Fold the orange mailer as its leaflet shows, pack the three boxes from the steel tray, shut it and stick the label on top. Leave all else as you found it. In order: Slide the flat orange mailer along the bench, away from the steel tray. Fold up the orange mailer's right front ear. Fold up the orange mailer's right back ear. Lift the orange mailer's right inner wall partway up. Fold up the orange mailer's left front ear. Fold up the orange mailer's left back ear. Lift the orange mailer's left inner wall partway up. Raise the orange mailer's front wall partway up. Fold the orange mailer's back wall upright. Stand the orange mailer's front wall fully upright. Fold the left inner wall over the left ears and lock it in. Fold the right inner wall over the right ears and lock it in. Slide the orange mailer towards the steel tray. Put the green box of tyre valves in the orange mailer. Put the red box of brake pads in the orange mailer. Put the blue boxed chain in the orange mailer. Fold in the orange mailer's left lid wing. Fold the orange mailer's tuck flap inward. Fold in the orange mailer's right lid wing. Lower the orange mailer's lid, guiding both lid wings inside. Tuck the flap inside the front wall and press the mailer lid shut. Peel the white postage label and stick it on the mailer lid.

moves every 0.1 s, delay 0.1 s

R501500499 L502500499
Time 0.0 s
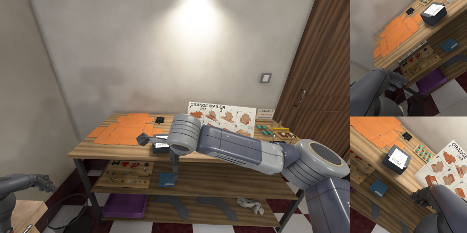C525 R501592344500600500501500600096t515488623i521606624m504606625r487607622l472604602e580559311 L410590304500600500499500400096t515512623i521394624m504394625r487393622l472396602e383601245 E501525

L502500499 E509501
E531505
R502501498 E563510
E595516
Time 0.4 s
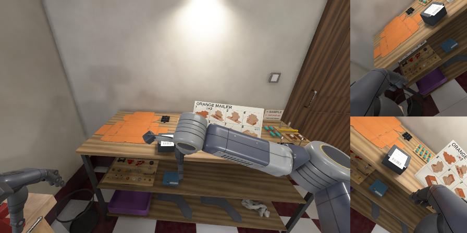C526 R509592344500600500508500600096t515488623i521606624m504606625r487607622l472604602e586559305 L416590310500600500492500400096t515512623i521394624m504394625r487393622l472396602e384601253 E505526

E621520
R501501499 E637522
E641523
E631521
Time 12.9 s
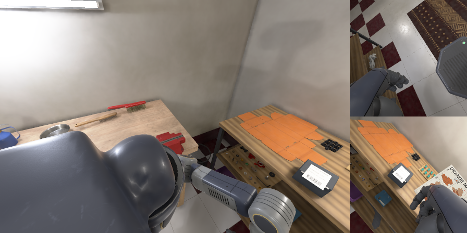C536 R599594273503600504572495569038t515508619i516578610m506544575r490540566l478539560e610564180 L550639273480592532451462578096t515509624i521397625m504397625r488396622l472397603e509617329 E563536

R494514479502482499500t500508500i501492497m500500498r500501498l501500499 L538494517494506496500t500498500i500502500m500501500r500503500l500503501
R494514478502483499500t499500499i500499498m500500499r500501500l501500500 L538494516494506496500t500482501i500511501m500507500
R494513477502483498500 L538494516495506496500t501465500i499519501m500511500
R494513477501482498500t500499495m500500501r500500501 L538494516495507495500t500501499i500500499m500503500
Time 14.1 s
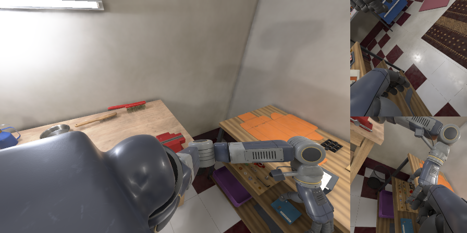C536 R590612247504599516499484599030t516516607i516578607m506544574r490540566l479539560e586591137 L601631296503599510472491596083t515502624i521404625m504404625r488403622l473407608e526601333 E563536

R495514477501482498500 L537495517495506495500
R494514478502482498500 L526496511497504497500
R495513479502482498500e493505497 L510499503
R496509484501487498500 L500501500500500499500
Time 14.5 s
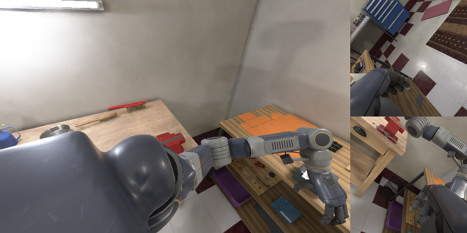C536 R588617238502598520472482594030t516516607i516578607m506544574r490540566l479539560e576597132 L616629303509600502480500598083t515502624i521404625m504404625r488403622l473407608e536594328 E563536

R498505492
hold
hold
hold
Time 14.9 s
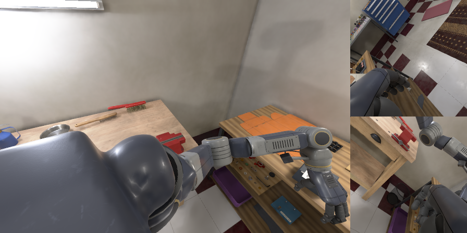C536 R587619235501598521461481590030t516516607i516578607m506544574r490540566l479539560e574598131 L616629303510599501480501598083t515502624i521404625m504404625r488403622l473407608e536594329 E563536

L500500498
hold
R499501496
hold
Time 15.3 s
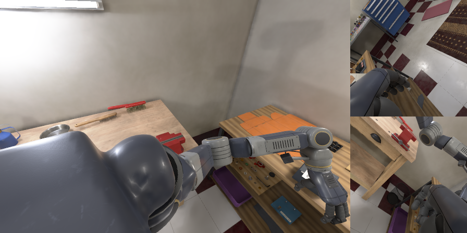C536 R587619235501598521462481590030t516516607i516578607m506544574r490540566l479539560e574598131 L616629303510599502480500598083t515502624i521404625m504404625r488403622l473407608e536594328 E563536

hold
hold
Le496495507
Le495486513
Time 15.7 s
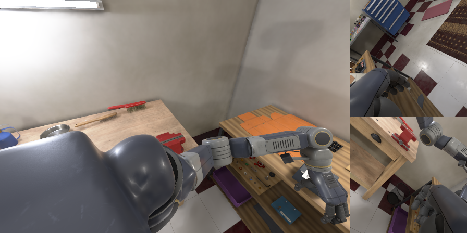C536 R587619234501598521462481590030t516516607i516578607m506544574r490540566l479539560e574598131 L616629303510599502480500598083t515502624i521404625m504404625r488403622l473407608e536594328 E563536

Le494481515
Le494481514
Le495479513
Le496477512
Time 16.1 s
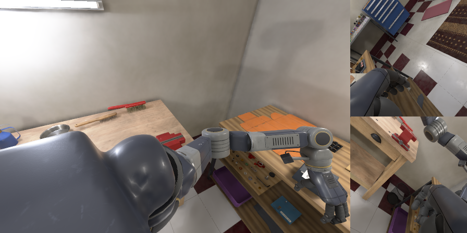C536 R587620234501598521462481590030t516516607i516578607m506544574r490540566l479539560e574598131 L616629303510599502480500598083t515502624i521404625m504404625r488403622l473407608e535587333 E563536

Le497476510
Le497477508
Le499476506
Le498477505
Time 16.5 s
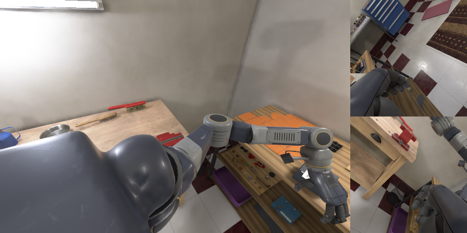C536 R587619234501598521462481590030t516516607i516578607m506544574r490540566l479539560e574598131 L616629303510599502480500598083t515502624i521404625m504404625r488403622l473407608e535575337 E563536

Le499479503
R500501498 Le501478500
Re506497504 Le501478499
hold
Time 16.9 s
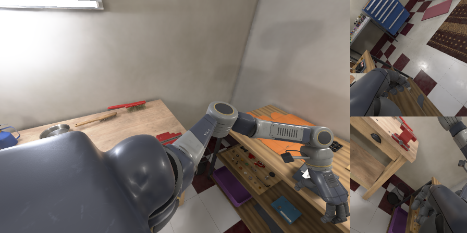C536 R587619234501598521462481590030t516516607i516578607m506544574r490540566l479539560e574598131 L616628303510599502480500598083t515502624i521404625m504404625r488403622l473407608e535566337 E563536

hold
hold
hold
hold
B503501501
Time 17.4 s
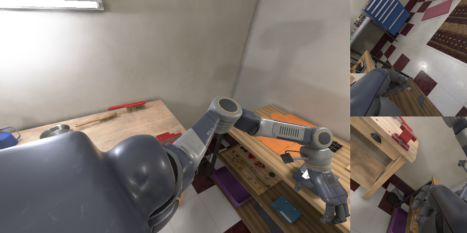C536 R587620234501598521462481590030t516516607i516578607m506544574r490540566l479539560e573598131 L616629303510599502480500598083t515502624i521404625m504404625r488403622l473407608e536561336 E563536

B509503503
B516506505
B522508506
B527510508
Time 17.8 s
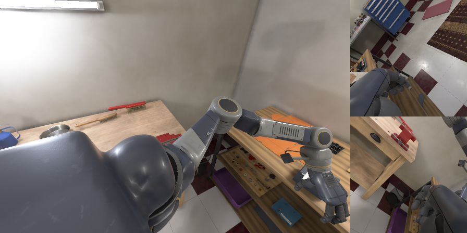C536 R587619235501598521462481590030t516516607i516578607m506544574r490540566l479539560e575598132 L617629304510599502480500598083t515502624i521404625m504404625r488403622l473407608e537562337 E563536

B532512510
B537515511
B541516512
B545517513
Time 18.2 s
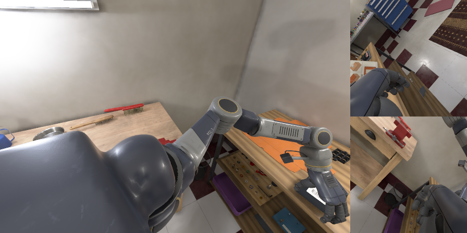C536 R586620235501598521462481590030t516516607i516578607m506544574r490540566l479539560e572598132 L616629304510599502480500598083t515502624i521404625m504404625r488403622l473407608e535561337 E563536

B549518515
B552520516
B554521517
B556522517
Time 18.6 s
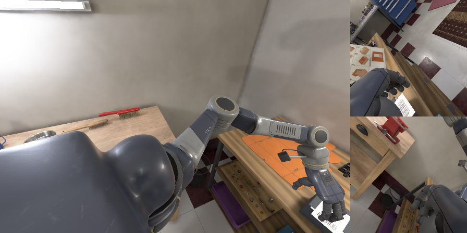C535 R585619236501598521462481590030t516516607i516578607m506544574r490540566l479539560e574598135 L615628306511599502480500598083t515502624i521404625m504404625r488403622l473407608e534561341 E563536

B558522517
B558522517
B558522518
B557522517
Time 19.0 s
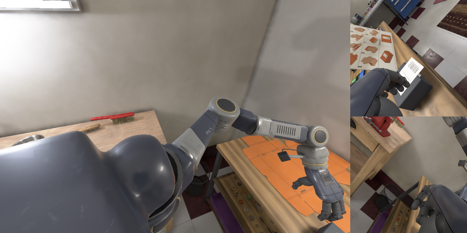C536 R585620237501598521462481590030t516516607i516578607m506544574r490540566l479539560e573598134 L615629306510599502480500598083t515502624i521404625m504404625r488403622l473407608e533562340 E563536

B555522517
B553521516
B551520516
B548518514
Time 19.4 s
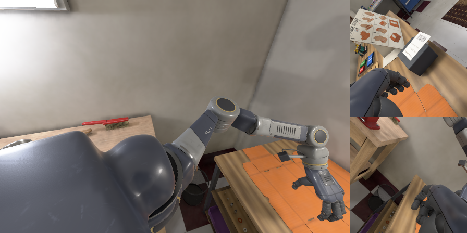C535 R585620237501598521462481590030t516516607i516578607m506544574r490540566l479539560e573598135 L614629306510599502480500598083t515502624i521404625m504404625r488403622l473407608e533561340 E563536

B545517513
B540515512
B535514511
B531512509
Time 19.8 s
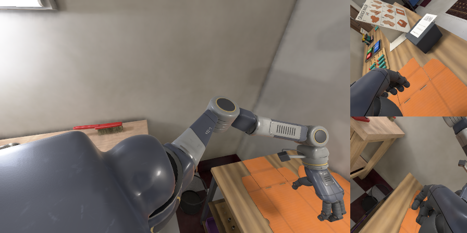C536 R585620237501598521462481590030t516516607i516578607m506544574r490540566l479539560e573598134 L614629306510599502480500598083t515502624i521404625m504404625r488403622l473407608e533561340 E563536

B526510508
B520507506
B513505504
B507503502
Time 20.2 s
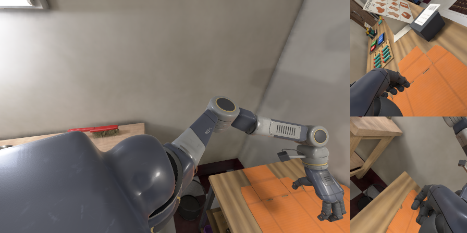C536 R585620236501598520462481590030t516516607i516578607m506544574r490540566l479539560e573598134 L614629305510599502480500598083t515502624i521404625m504404625r488403622l473407608e533561340 E563536

hold
hold
hold
hold
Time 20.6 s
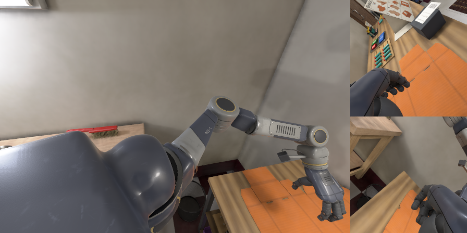C535 R585620237501598521462481590030t516516607i516578607m506544574r490540566l479539560e573598134 L614629306510599502480500598083t515502624i521404625m504404625r488403622l473407608e533561340 E563536

hold
hold
hold
hold
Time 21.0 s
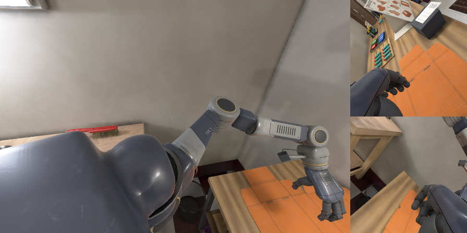C535 R585620237501598521462481590030t516516607i516578607m506544574r490540566l479539560e573598135 L615629306510599502480500598083t515502624i521404625m504404625r488403622l473407608e533562340 E563536

hold
hold
E496502
E477509
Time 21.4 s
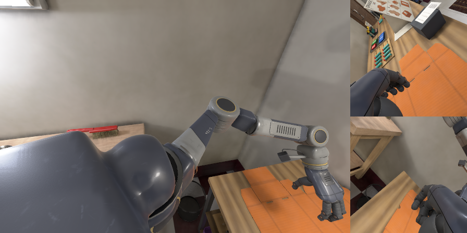C535 R585620237501598521462481590030t516516607i516578607m506544574r490540566l479539560e574598135 L615629306510599502480500598083t515502624i521404625m504404625r488403622l473407608e533561340 E563536

E447522
E413536
E385548
E368554
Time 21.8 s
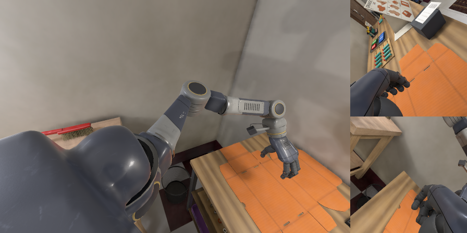C541 R581618259496598520441481578030t516516607i516578607m506544574r490540566l479539560e595596157 L593627333509599504457500590083t515502624i521404625m504404625r488403622l473407608e505559346 E549541

E364556
E375552
E398542
E432528
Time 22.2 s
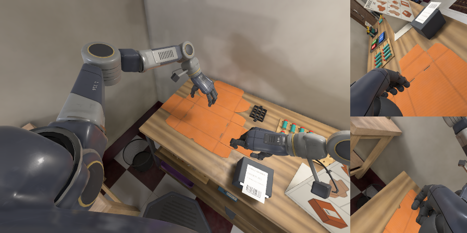C555 R553614301486598515408481534030t516516607i516578607m506544574r490540566l479539560e620592223 L523623370506599509415500552083t515502624i521404625m504404625r488403622l473407608e442555334 E516555

hold
hold
hold
hold
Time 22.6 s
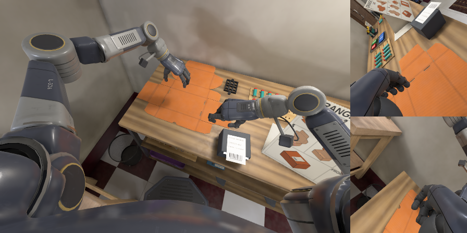C559 R541613311483598512403481517030t516516607i516578607m506544574r490540566l479539560e620590245 L499622373504599509407500537083t515502624i521404625m504404625r488403622l473407608e426554323 E506559

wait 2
L499502499
L499518500
L499535502
L499542503e512526503
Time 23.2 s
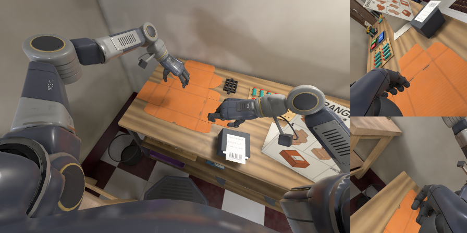C559 R541613311483598512403481517030t516516607i516578607m506544574r490540566l479539560e620590246 L498625373504599510407500536083t515502624i521404625m504404625r488403622l473407608e426557324 E506559

L499543503500501500500e515525502
L499543503e517527501
L499541502e517528499
L498532502e515522499
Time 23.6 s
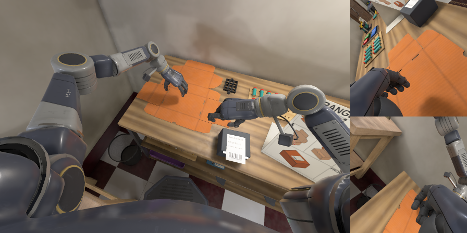C559 R541613311483598512403481517030t516516607i516578607m506544574r490540566l479539560e620590246 L498644375504600509407501537083t515502624i521404625m504404625r488403622l473407608e432568324 E506559

L498523501
L499517499
R499500499 L498512498
R495507501 L490511493501497501500
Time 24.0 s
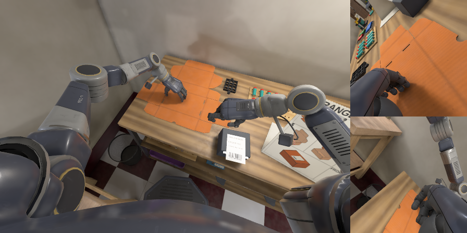C559 R541612311483598512403481517030t516516607i516578607m506544574r490540566l479539560e620590246 L498655376505599509407501537084t515503624i521404625m504404625r488403622l473407608e436575324 E506559

R492514504 L480511488500494501500
R490516505 L474510485499493501500
R489516504500499500500 L471510483499493501500t508502501i502503501e465497489
R489516503 L470510482499492501500t511503501i502504501m501503501e467496488
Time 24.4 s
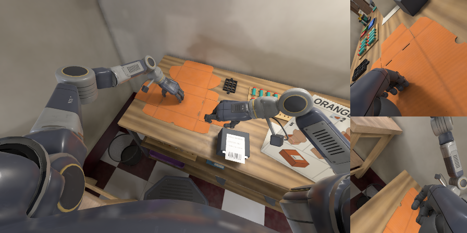C559 R538617312483598512403481517030t516516607i516578607m506544574r490540566l479539560e618593248 L492655373504599511405501530083t507500624i520401625m503402625r488403622l473407608e425575322 E506559

R490515503 L471510481499492501500t513505501i502505501e469497487
R490515503 L473510480499493501500t515506501i502506501m501504501e471498486
R490516504500499500500 L474510479498494501500t516506500e473499485
R490516504 L475510478498494501500t516506499i502505501e475499485
